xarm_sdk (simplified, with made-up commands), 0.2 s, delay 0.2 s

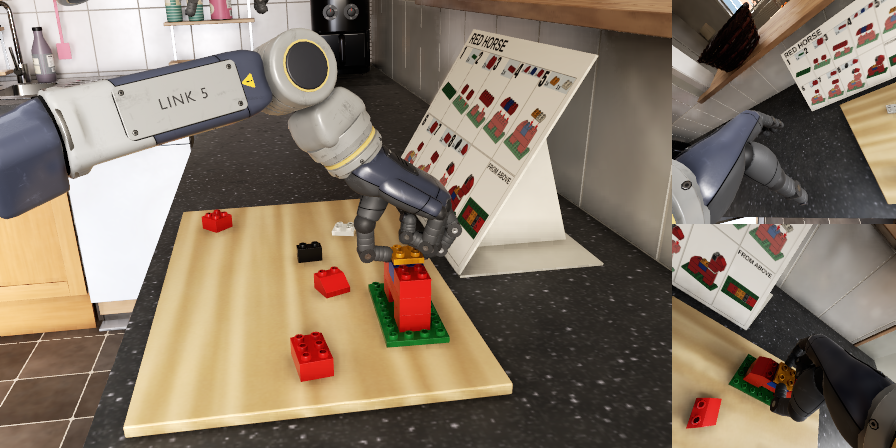R 577 -382 972, 1 5 -100, 96 -30 0, 15, tips 17 26 106, 17 67 107, 6 45 63, -10 43 56, -22 42 51. L 535 147 1218, 0 0 -100, -100 0 0, 96, tips 15 12 123, 21 -106 124, 4 -106 125, -13 -107 122, -28 -104 102. Base. Camera 286 -906 1253, 35 86 -36, 92 -39 -3
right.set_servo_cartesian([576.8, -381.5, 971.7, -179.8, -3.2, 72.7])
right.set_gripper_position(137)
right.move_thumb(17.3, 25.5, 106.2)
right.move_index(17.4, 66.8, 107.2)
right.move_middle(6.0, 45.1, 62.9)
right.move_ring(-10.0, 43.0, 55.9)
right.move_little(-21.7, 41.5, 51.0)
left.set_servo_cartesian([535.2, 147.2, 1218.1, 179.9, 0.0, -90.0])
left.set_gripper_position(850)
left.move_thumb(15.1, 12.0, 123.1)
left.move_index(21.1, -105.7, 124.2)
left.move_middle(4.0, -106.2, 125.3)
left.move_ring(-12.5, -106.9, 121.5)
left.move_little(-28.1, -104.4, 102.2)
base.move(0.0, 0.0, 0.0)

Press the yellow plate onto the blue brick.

right.set_servo_cartesian([577.0, -381.8, 970.4, -179.6, -3.1, 72.8])
right.set_gripper_position(197)
right.move_thumb(16.2, 20.5, 106.5)
right.move_index(17.4, 69.9, 106.7)
right.move_middle(6.0, 44.3, 62.6)
right.move_ring(-10.1, 43.3, 55.7)
right.move_little(-21.1, 40.6, 51.7)
left.set_servo_cartesian([535.9, 146.6, 1218.1, 179.8, 0.1, -90.0])
base.move(-0.1, -0.1, 0.0)
